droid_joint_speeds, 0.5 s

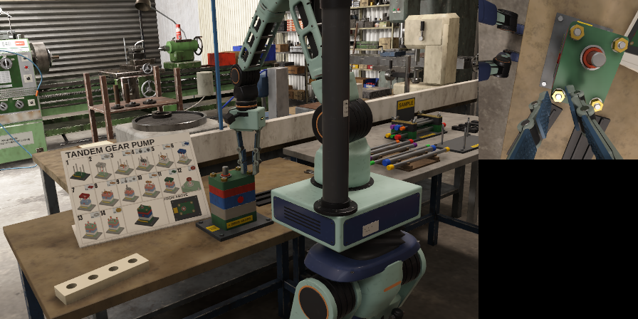R joints -11 15 -11 126 4 39 57, 403 6 190, 0 -1 -100, 86 50 0, 27. Torso joints 425. Base. Camera -723 800 608, 80 -54 -27, -57 -82 -5

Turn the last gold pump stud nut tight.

[0.35, 0.00, 0.38, 0.00, -0.15, 0.00, -2.00, 0.81, 0.000, 0.000, 0.000, 0.000]
